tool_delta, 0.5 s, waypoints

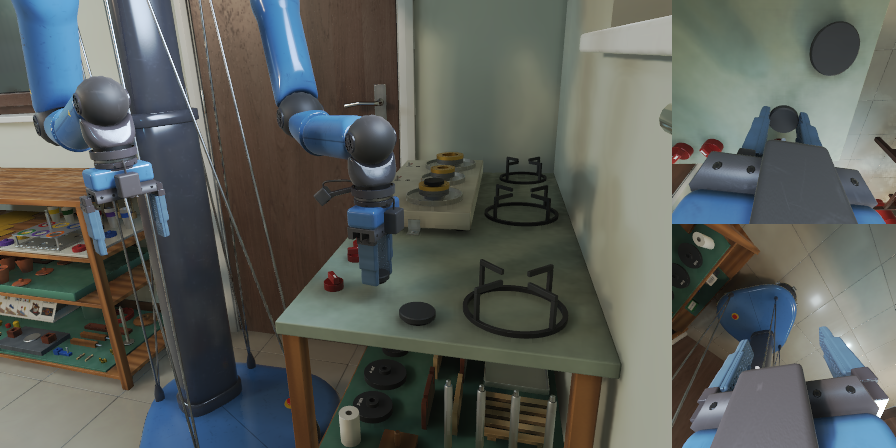R -361 255 748, 0 100 0, -73 0 -68, 94. L 46 340 731, 0 100 0, -53 0 -85, 39. Base. Camera 384, -2 32 95, 100 7 0

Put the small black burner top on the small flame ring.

R500500500500500500500 L474311449501500500462 B500500500
